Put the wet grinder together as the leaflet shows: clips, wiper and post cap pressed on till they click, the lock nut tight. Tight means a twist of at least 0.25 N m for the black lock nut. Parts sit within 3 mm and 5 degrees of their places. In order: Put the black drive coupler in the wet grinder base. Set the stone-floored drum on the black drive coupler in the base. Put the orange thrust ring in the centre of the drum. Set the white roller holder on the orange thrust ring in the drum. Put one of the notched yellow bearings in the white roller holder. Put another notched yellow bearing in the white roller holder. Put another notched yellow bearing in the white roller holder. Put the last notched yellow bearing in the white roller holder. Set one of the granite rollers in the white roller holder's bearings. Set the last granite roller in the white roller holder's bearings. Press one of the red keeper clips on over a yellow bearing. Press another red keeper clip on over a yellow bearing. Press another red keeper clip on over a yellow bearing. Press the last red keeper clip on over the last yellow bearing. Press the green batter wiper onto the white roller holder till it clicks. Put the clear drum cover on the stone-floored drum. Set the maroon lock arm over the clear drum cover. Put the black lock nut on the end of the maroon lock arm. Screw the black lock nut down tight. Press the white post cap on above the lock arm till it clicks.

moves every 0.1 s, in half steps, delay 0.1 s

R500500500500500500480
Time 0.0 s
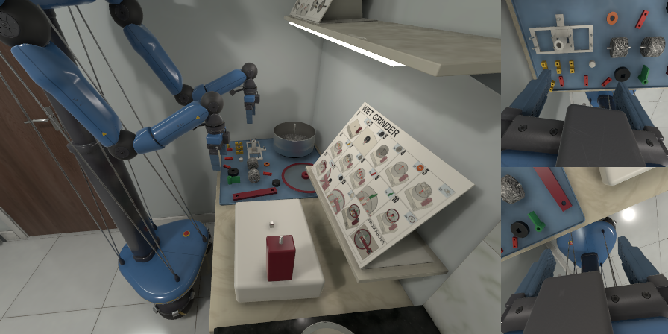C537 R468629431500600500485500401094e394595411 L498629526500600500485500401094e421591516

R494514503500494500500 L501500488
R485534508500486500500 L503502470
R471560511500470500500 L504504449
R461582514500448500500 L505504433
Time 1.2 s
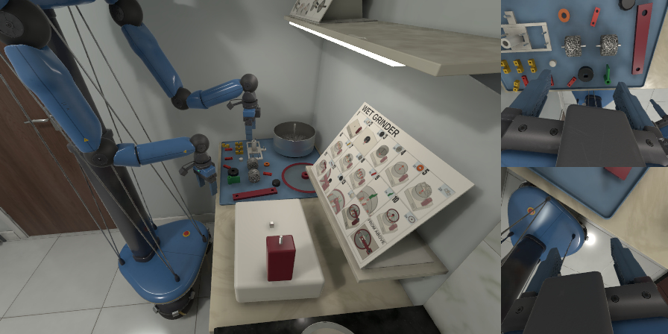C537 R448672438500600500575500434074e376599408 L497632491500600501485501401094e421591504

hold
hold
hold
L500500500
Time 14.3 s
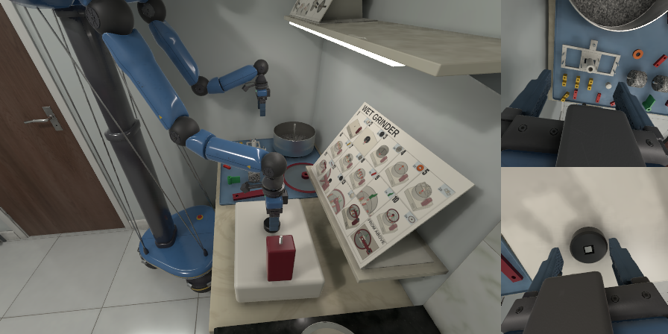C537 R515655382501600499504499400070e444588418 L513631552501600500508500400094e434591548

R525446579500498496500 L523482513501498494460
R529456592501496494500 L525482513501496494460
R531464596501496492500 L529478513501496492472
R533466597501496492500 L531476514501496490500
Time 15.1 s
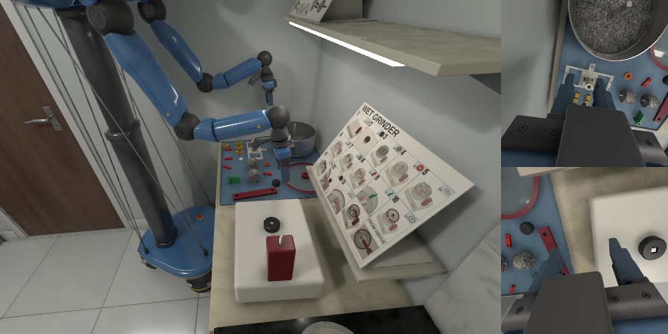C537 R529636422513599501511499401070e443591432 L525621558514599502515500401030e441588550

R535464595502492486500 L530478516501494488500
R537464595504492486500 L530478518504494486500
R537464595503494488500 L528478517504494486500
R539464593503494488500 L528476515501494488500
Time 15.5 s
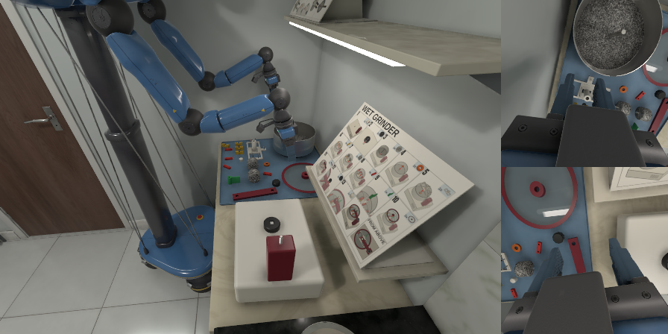C537 R537628443522597503516499401070e445590439 L532616562524597505520500402030e443586551

R539464593504492486500 L528476515501494488500
R541464594504492486500 L528476517504494486500
R543464594504492486500 L528476517504494486500
R544462592503492488500 L530476518503494488500
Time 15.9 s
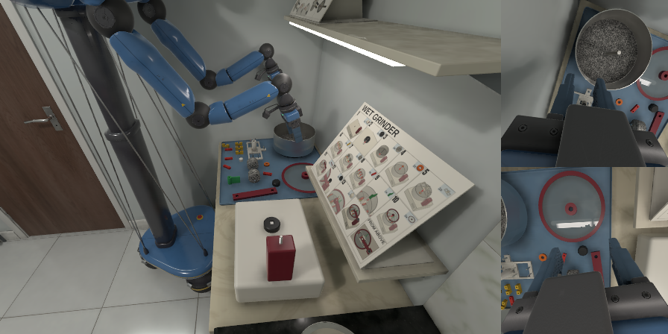C537 R546620464531595506521499402070e451587446 L539611566533594508524500403030e445585552

R544464592503494488500 L530476520503494488500
R544464592505494489500 L532474522503494488500
R544462592503494488500 L530474520503496488500
R544462592503494488500 L528476519503496490500
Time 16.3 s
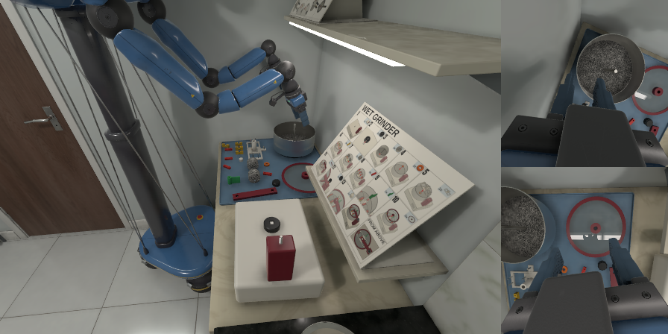C537 R556612485539592510526500403070e458580455 L546606570540591512529500404030e448583553

R544464592503494490500 L526476519503496492500
R544464590503496492500 L522478519503496492500
R544462588503496492500 L518482514503498494500
R542464584503496492500 L517484512500498496500
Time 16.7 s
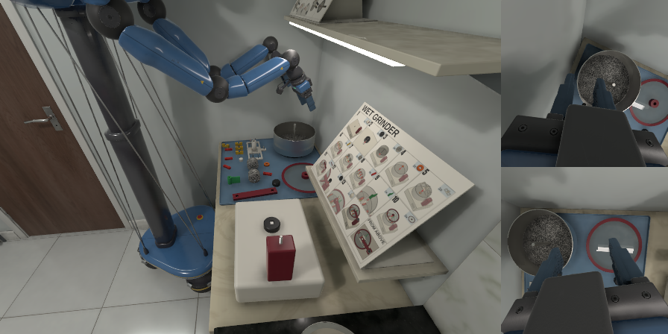C537 R566604506545588513530500404070e467570465 L551601574545588515531500405030e451580554

R534470570 L513486510500498496500
R524478551502498498500 L511490507
R511488527 L505494505
R503496506500500498500
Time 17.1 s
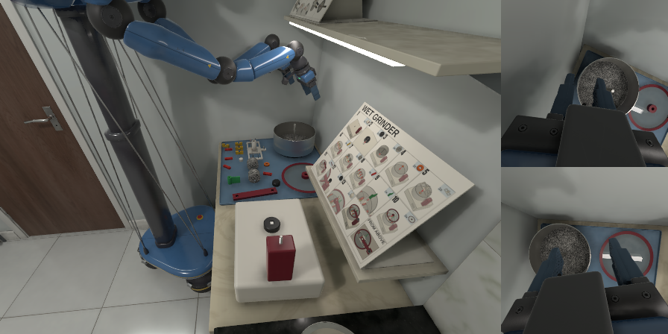C537 R573598520547587516531500405070e474556474 L554599576547587516532500405030e454578555

L498498498
hold
hold
hold
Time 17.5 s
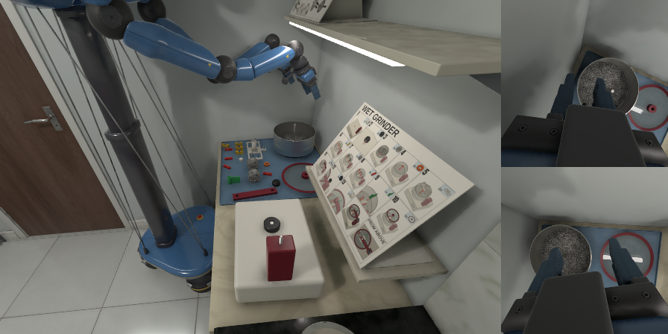C537 R573598520547587515531500405070e475555475 L554598576547587516532500405030e454578555

R500502500 L500502500
R500508500e500510498 L500510500e500510500
R498520500e500522498 L500520500e500522500
R498530498e500534500 L498528500e500532500
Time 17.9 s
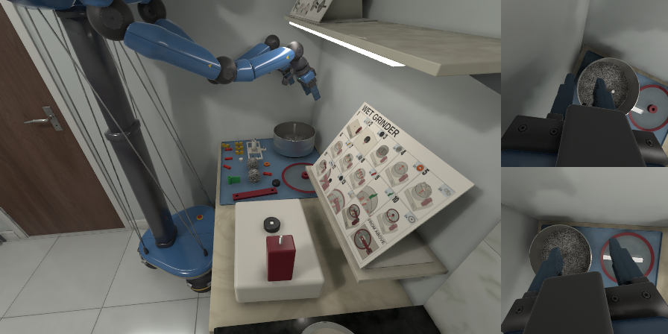C537 R573600520547587515531500405070e474556475 L554600576547587516532500405030e454579555

R500538500e500538500 L500536500e498538500
R500546500e500540500 L500546500e498542500
R500546500e500540500 L500548500e496542500
R500542500e500540500 L500544500e498542500
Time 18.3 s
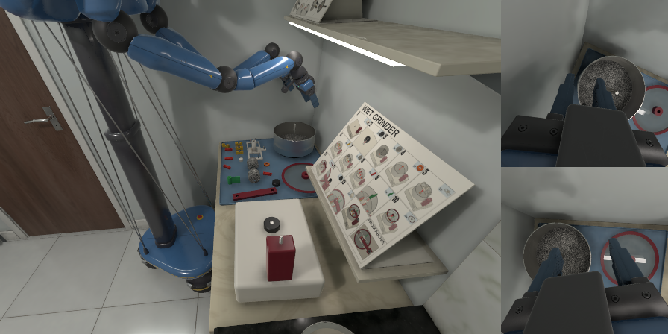C537 R573610520547587515531500405070e474564475 L554609576547587516532500405030e453587555

R500540500e500540500 L498540500e498542500
R498540500e500540500 L498540500e498542500
R498538500e500540500 L500536500e500540500
R500538500e500540500 L500538500e500540500
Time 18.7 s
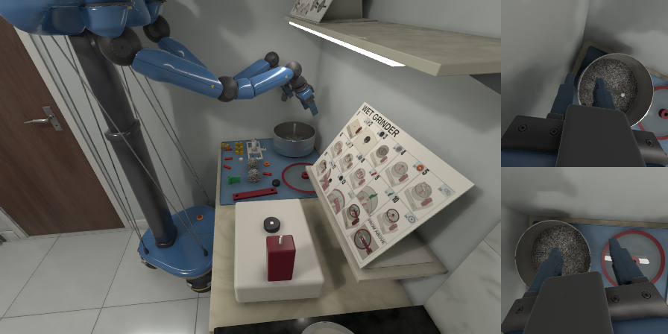C537 R573618520547587515531500405070e474573475 L554618576547587516532500405030e453597555

R500540500e500540500 L500540500e500542500
R500540500e500542498 L500542500e498542500
R500540500e500542498 L500540500e500542500
R500540500e500542500 L498540500e500542500
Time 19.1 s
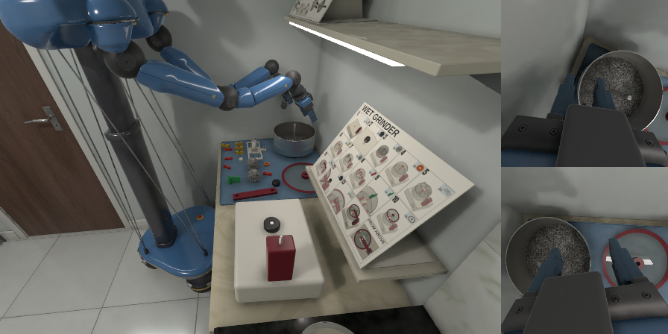C537 R573628520547587515531500405070e474582475 L554628576547587516532500405030e453606555

R498540500e500542500 L498540500e500542500
R498538500e500542500 L500538500e500540500
R500540500e500540500 L500538500e500540500
R500540500e500540498 L500540500e500542500
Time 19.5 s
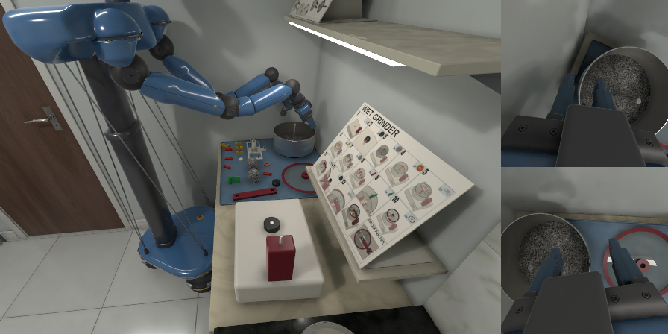C537 R573637520547587515531500405070e474591475 L554637576547587516532500405030e453615555

R500540500e500542498 L500540500e498542500
R500540500e500542498 L500540500e500542500
R498538500e500542498 L498536500e500542500
R498530500e500540500 L498530500e502540500
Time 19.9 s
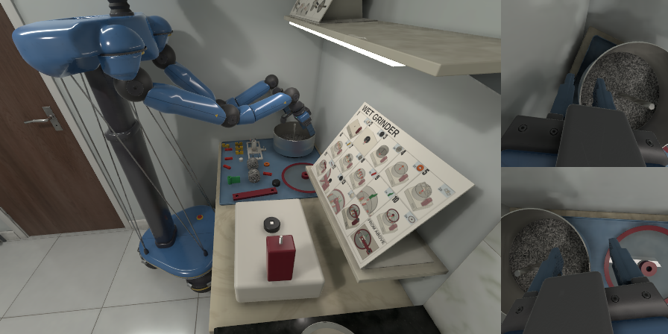C537 R573647520547587515531500405070e474601475 L554647576547587516532500405030e453624555

R500522500e500532500 L500522500e502530500
R500510500e500516500 L500512500
hold
hold
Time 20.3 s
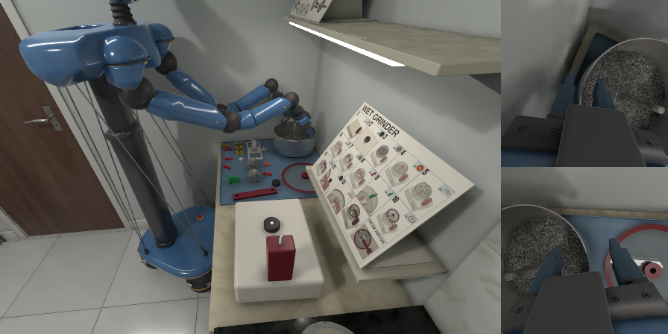C537 R573651520547587515531500405070e474607475 L554651576547587516532500405030e454631556

hold
hold
L500500500
R500514498500500500460 L500514498
R500538498502498500500 L498536498
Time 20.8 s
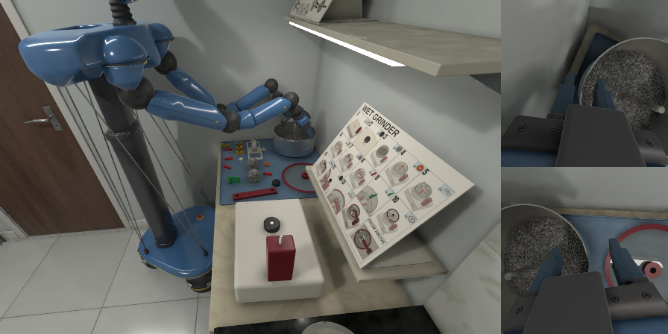C537 R573651520547587515531500405070e474607475 L554651576547587516532500405030e454631556

R500558498 L498556498
R500564498 L500564500500500498500
R500560500 L498562500
R498550500 L498552500
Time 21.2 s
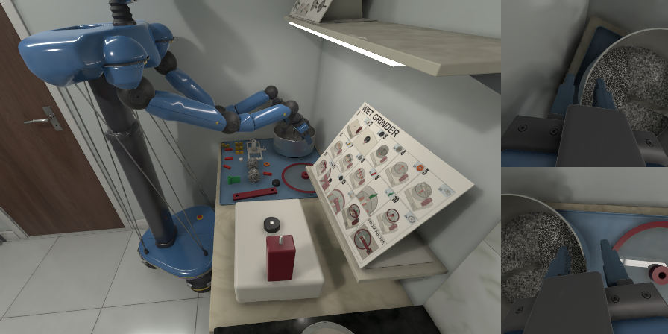C537 R573662520547587517532501405040e474608474 L554662576547587516532500405030e451633555

R498534500 L498534500
L498514500
hold
hold
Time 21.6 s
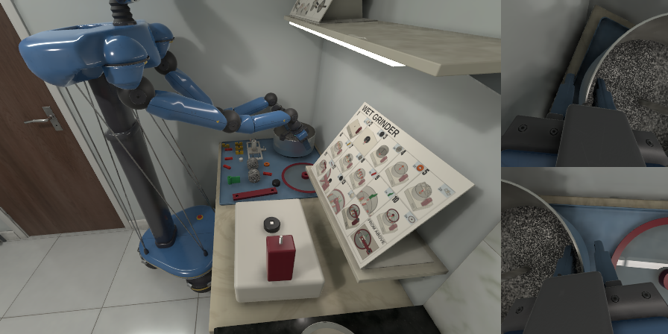C537 R573670520547587517532501405030e475607474 L554670576548586516532500405030e449635555

hold
hold
R500500500500500500470 L500498500500500500470
hold
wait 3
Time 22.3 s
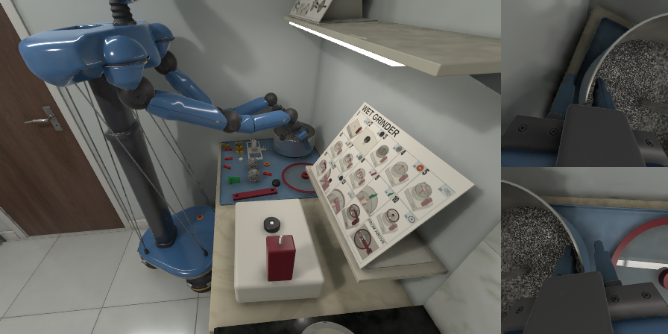C537 R573670520547587517532501405030e475607474 L554670576548586516532500405024e449635555

L500500500
R500500496
hold
hold
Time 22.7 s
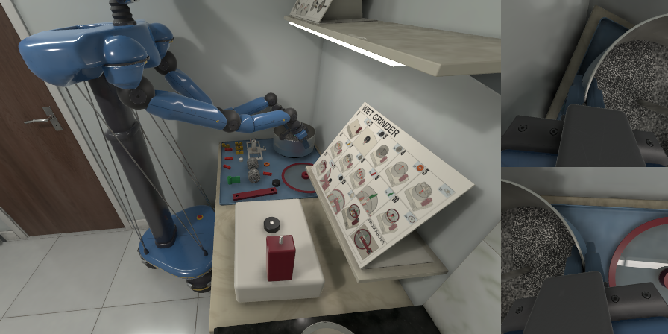C537 R573670520547587516532500405009e475607475 L554670576548586516533499406008e449635554

hold
R500496498 L498496502
R500488498e500488496 L500488502e500488500
R500474496e502472498 L500474502e500472500
R500454496e502460498 L498454502e504460500
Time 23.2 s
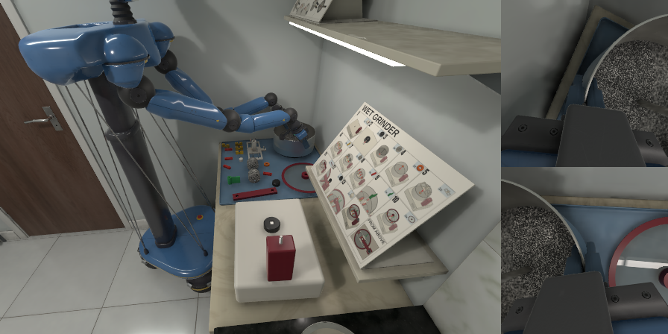C537 R573670520547587515531500405009e475606475 L554670576547587516533499406008e448634554

R500430498e500458496 L496432502e506454503
R498418498e500460496 L496420502e506452503
R496416498e496466496 L494426501e504454502
R498426498e498466496 L496436502e502458502
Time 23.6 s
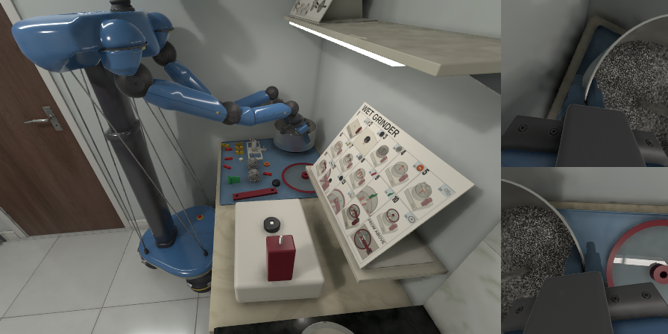C537 R573660520546587515531500405009e475597475 L554659576547587516532500405008e449625554

R500436500e500462496 L498446504e502460500
R502436500e500462496 L498444504e502458500
R502434500e502460496 L498442504e502458500
R500434500e502460496 L496440504e504458500
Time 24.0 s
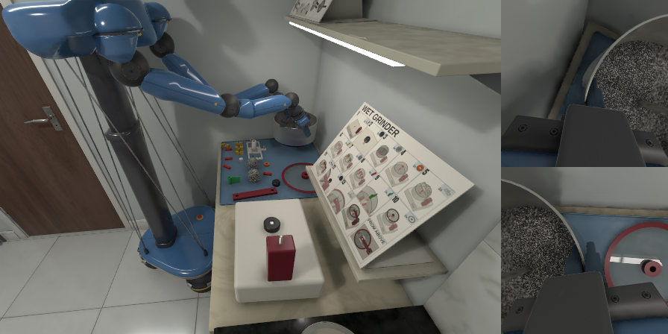C537 R573650520546587515531499405009e474589475 L554650576547587515532499405008e449616554

R498436498e502460496 L494442501e502458500
R498432498e500460496 L496440502e502456500
R500432498e502458496 L496440504e504456500
R500434500e502458496 L496440504e502456500
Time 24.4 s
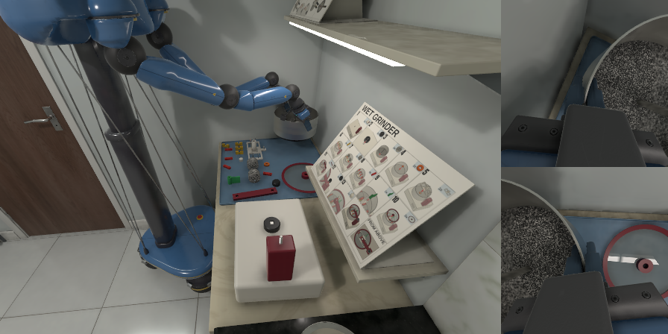C537 R573642520547587515531499405009e474580475 L554642576547587515532499405008e449607554

R500440500e502458496 L496448504e502458500
R500450500e504460498 L498458504e502462500
R500462500e508474499 L496470504
Re504492498
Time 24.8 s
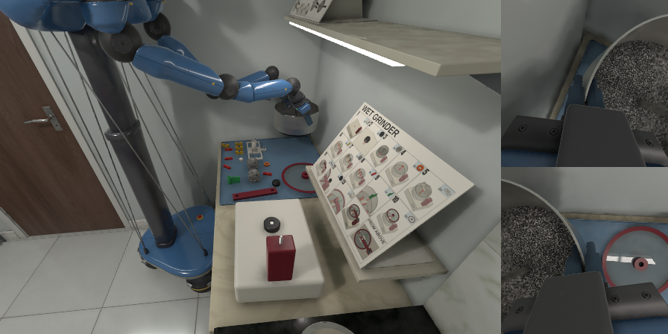C537 R573635520547587515531499405009e474571475 L555635576547587515532499405008e448598554

hold
hold
hold
R492472485502498498500 L491478489504502498500
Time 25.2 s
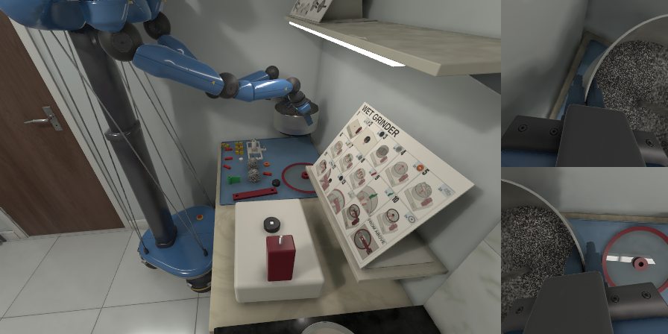C537 R573635520547587515531499405009e474569475 L555635576547587515532499405008e448597554

R482472468502502498500 L485478474504504498500
R471472452502504496500 L481478459504508498500
R461470439502508496500 L480478449502512496500
R454472432502512496500 L479478441502516498500
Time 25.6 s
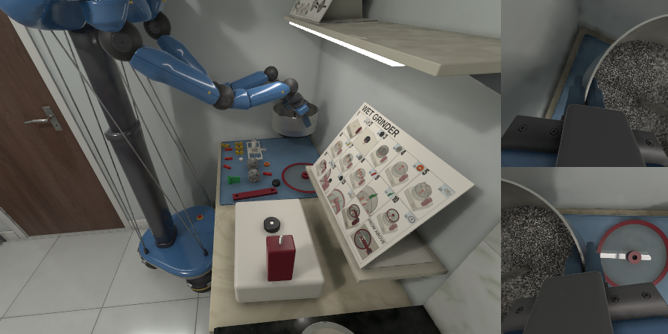C537 R568634513547587513527499404009e469579471 L552634569547587513528499404008e446599552

R448474429502514498500 L479480441502518498500
R446474431502516496500 L479480441502520498500
R443474435502518496500 L481480443502522496500
R441476439502518496500 L482482446502522496500
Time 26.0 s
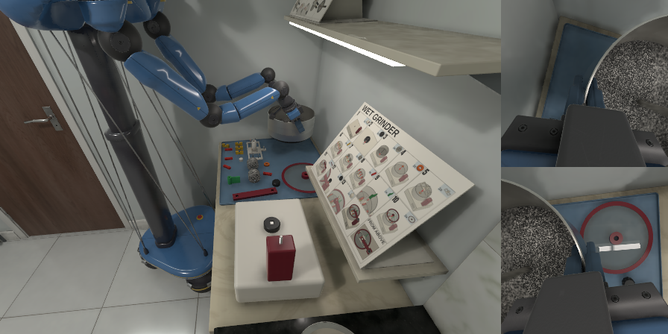C537 R557633497548587506514499401009e457594462 L549633555549587507515499401008e442601548

R440476443502520496500 L482480450502522498500
R442476447502518498500 L482480450502522498500
R442476449502518498500 L482482451502522498500
R441478451502520496500 L484482452502524496500
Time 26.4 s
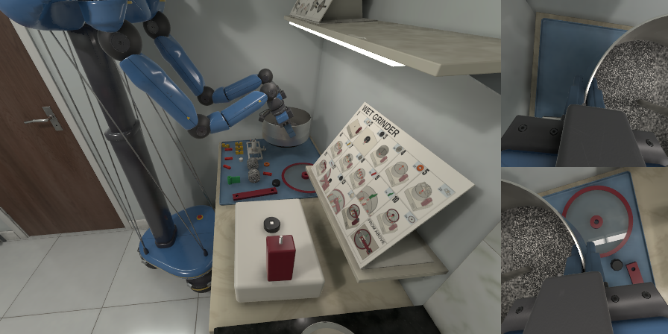C537 R545633485549587498498499400009e446602456 L546633543549587499499499400008e439603546

R439478455502520496500 L482482451502524496500
R437478456502520498500 L480482451502522498500
R436480458502518498500 L478482451502522498500
R434480458502520496500 L474474451502522496500
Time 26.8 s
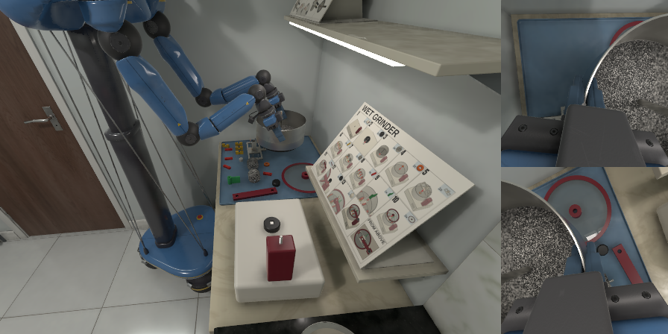C537 R533632476548587491484499401009e435608452 L543633534548587491485498401008e437604544

R431480458502520496500 L472476448502524496500
R429480457502520498500 L468478446502524498500
R426482459502520498500 L464482445502522498500
R426482459500518496500 L462482447502522496500
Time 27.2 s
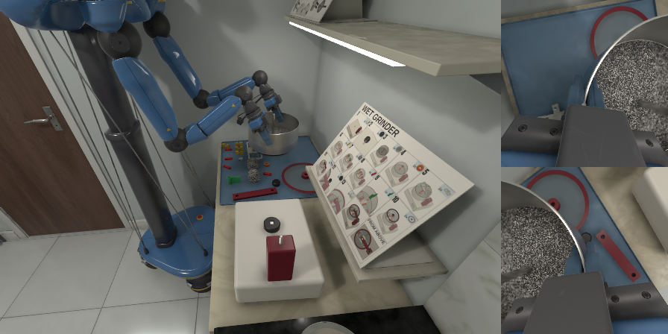C537 R517631465546587483467499406009e424612447 L536631521546587483468499405008e434606541

R430484463500514498500 L458482451502518496500
R441484469502510498500 L460484461502514498500
R456484479502508498500 L469484470500510498500
R477486489 L484486486500506498500
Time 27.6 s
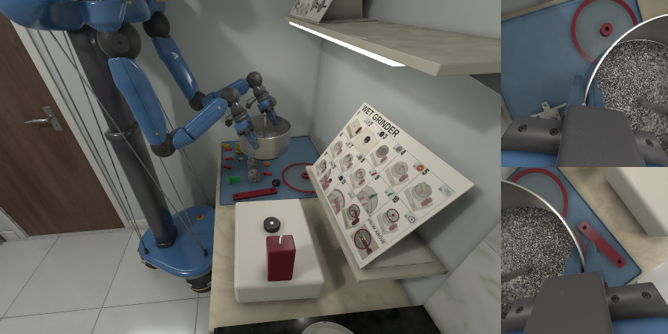C537 R504630457544587478457500410009e412614442 L529630510545587479458499409008e430607539

hold
hold
R496488502500500498500 L496488502
R494486501
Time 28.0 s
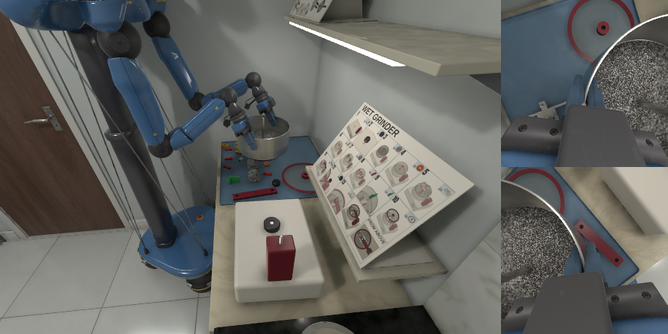C537 R503630457544587478456500410009e410614441 L528630509545587478457499410008e429608539

R492486501
B500499500
B499496500
B499489500
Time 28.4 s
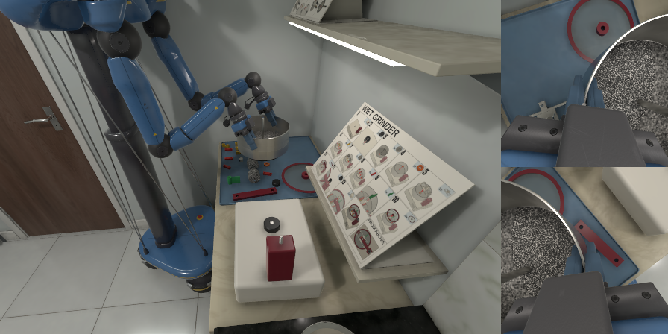C537 R502630456545587478456499410009e410614441 L528630509545587478457499410008e428608539

B500481500
B500474500
B500468500
B500462500
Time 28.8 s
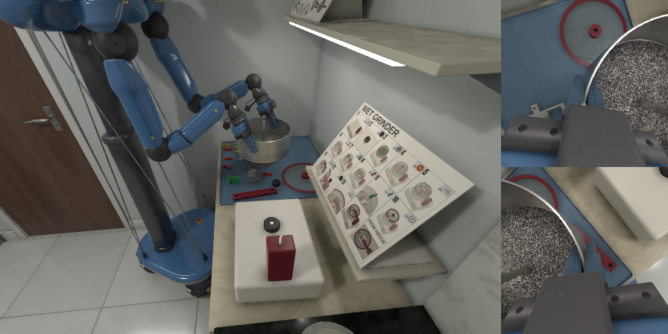C537 R503630448545587477456499410009e410614433 L529630501545587478457499410008e429608531

B499456500
B499452500
B499448500
B499446500
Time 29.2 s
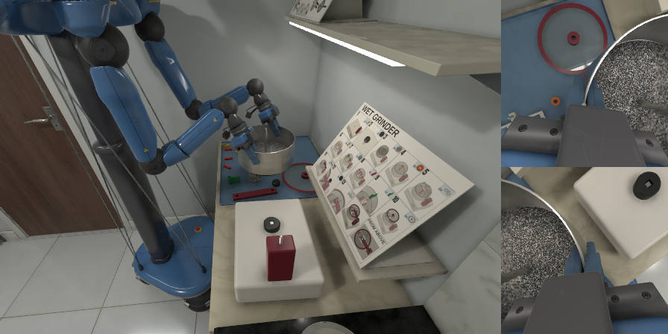C537 R505630427545587478456499410009e412614414 L530630480545587478457499410008e430608512

B499444500
B500443500
B499443500
B499444500
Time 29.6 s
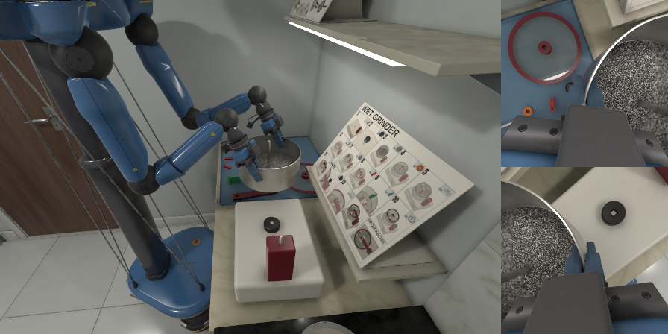C537 R506630401545587478456500410009e413614389 L532630454545587478457499410008e432608487

B499447500
B500450500
B499455500
B499459500
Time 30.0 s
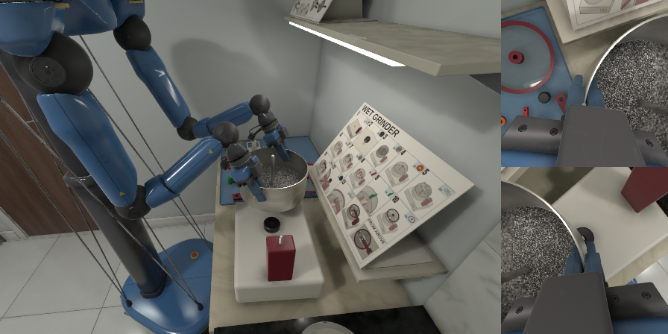C537 R508630378545587478456500410009e415614365 L533630430545587478457499410008e434608463

B500465500
B500472501
B500479500
B500486500
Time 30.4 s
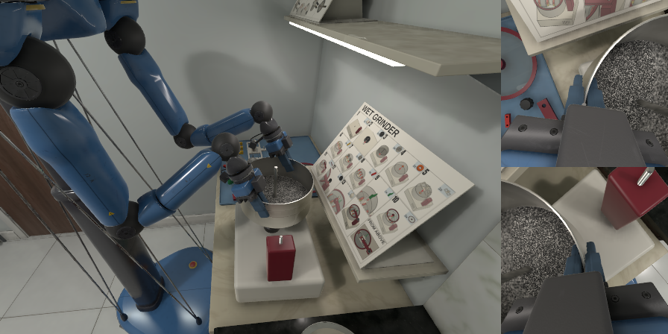C537 R509630363545587478456500410009e416614349 L534630416545587478457499410008e435608447

B500493500
hold
hold
hold
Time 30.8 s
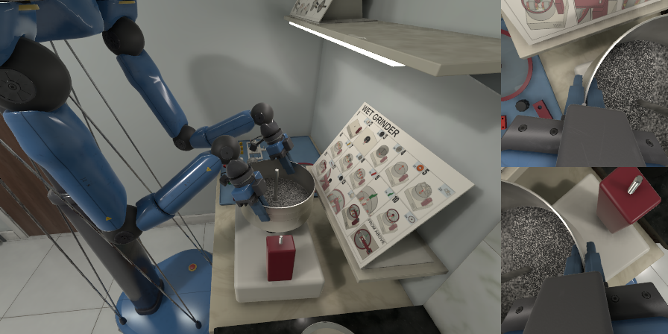C537 R509630361545587478456500410009e416614345 L535630414545587478457499410008e435608443

hold
hold
R488490486500502500500 L492490485500502500500
R481490478500506500500 L491490473500506500500
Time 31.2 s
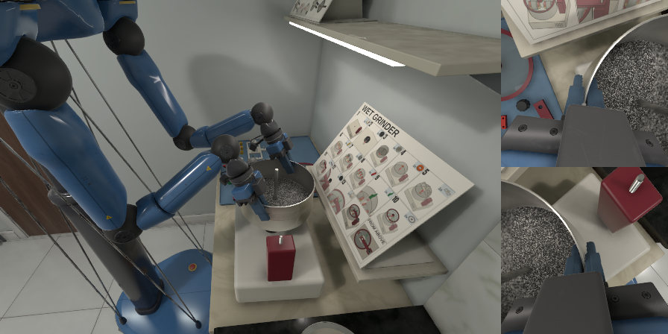C537 R509630361545587478456499410009e416614345 L535630414545587478457499410008e435608443

R476494469500508498500 L491494461500510498500
R472498466500510498500 L491498457500510498500
R475506473500508500500 L490506465500508500500
R484510482 L490512479502504500500
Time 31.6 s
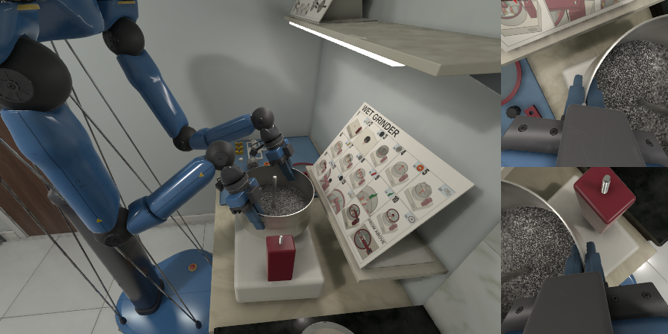C537 R505632354543586474450499413009e412614343 L534632404543586474452498413008e435607441

R491506493 L493506491
L494494501
hold
hold
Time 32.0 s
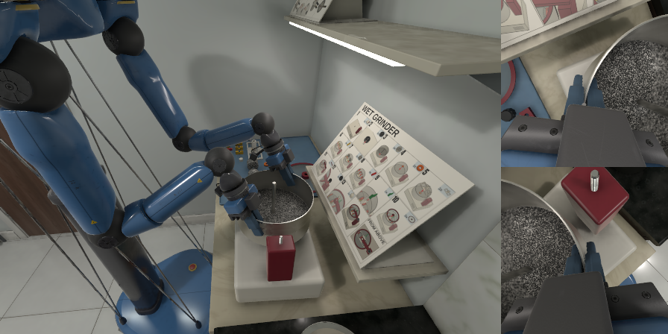C537 R504634352543587474449499414009e409614342 L534635402543587474451499413008e435608440

hold
R492488501
R492494501 L492494501
R490502503500500498500 L490500501
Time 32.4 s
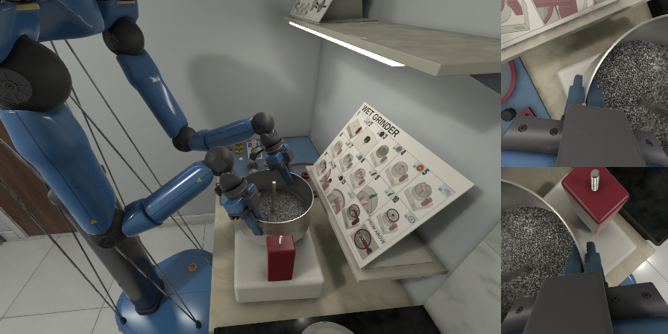C537 R504634352543587474449499414009e409614342 L534634403543587474451499413008e435608440

R488506503 L488504503
R490504503 L490504503500500498500
R492504501 L494504501
R494506501 L494506501
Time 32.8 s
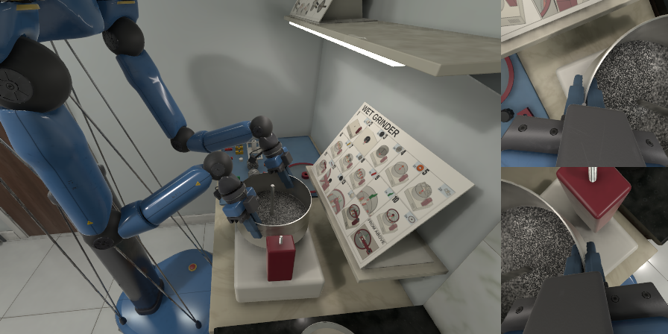C537 R503638352543586474449500414009e407614341 L533638403544586474451499413008e433608441

R494508501 L494506501
R494508501 L494508501
R494506501 L494508501
R494508503 L494510503
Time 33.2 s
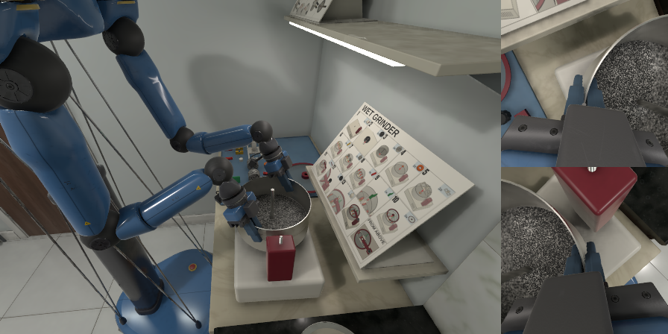C537 R503642352543586474449500414009e405614341 L533642402544586474451499413008e432609441

R494506503502500500500 L494506503
hold
hold
R496498504 L496500504
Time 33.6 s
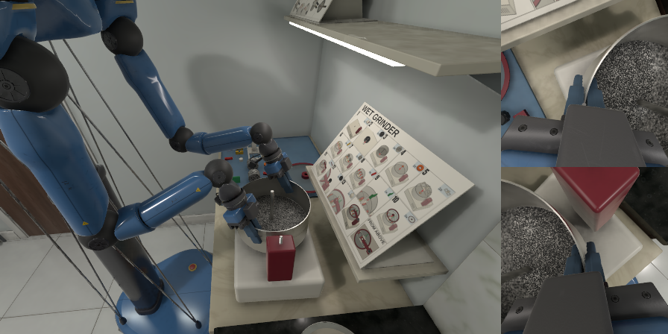C537 R503643352544586474449500414009e405614341 L533643402544586474451499413008e432608441

R497496506 L497498506
R497498506
R497502506 L497500506
L498502504
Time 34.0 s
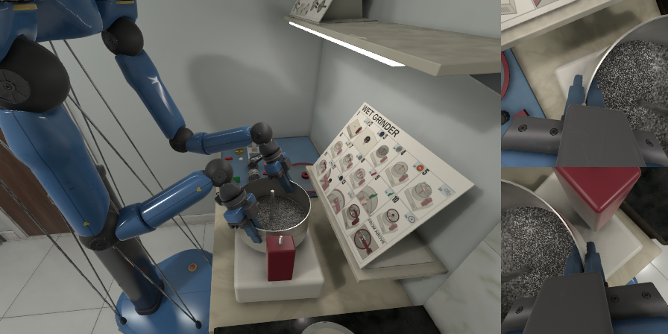C537 R503643352543586474449500414009e405614341 L533643403544586474451499413008e432609441

hold
hold
R497498506 L499498506
R499496506 L499496506
R499500506 L499498506
